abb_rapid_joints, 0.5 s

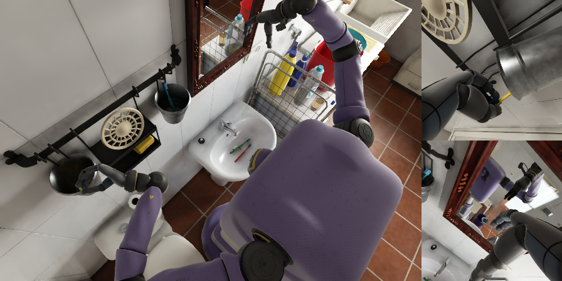R joints 110 53 -69 96 -99 98 -140, 481 -310 1615, 0 0 -100, 100 0 0, 83, tips 17 -11 104, 26 92 107, 7 92 107. L joints 89 61 -99 118 -18 -102 28, 511 438 1507, 23 97 -3, -88 20 -44, 9, tips 17 -26 106, 26 -50 107, 7 -50 107. Torso joints 685. Camera 153 354 2173, 27 -37 -89, -73 -68 7
T_ROB_R: MoveAbsJ [110.2,53.3,-68.9,96.0,-99.3,98.4,-139.8], vmax, fine, tool0;
T_ROB_R: g_MoveTo 82.6;
T_ROB_R: Set_thumb [16.7,-10.8,104.2];
T_ROB_R: Set_index [26.3,91.7,106.6];
T_ROB_R: Set_middle [7.2,91.7,106.6];
T_ROB_L: MoveAbsJ [89.0,60.9,-99.0,118.2,-18.1,-102.3,28.1], vmax, fine, tool0;
T_ROB_L: g_MoveTo 8.5;
T_ROB_L: Set_thumb [17.1,-26.2,105.9];
T_ROB_L: Set_index [26.3,-50.3,106.7];
T_ROB_L: Set_middle [7.2,-50.3,106.7];
Set_torso [684.8];

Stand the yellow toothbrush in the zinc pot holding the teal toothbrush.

T_ROB_R: MoveAbsJ [110.4,53.2,-68.8,95.8,-99.2,98.4,-139.9], vmax, fine, tool0;
T_ROB_L: MoveAbsJ [100.4,62.2,-93.9,119.2,-5.0,-98.5,15.2], vmax, fine, tool0;
T_ROB_L: g_MoveTo 0.0;
T_ROB_L: Set_thumb [18.1,-41.9,100.7];
T_ROB_L: Set_index [26.3,-41.1,102.3];
T_ROB_L: Set_middle [7.2,-45.1,104.3];
Set_torso [683.7];
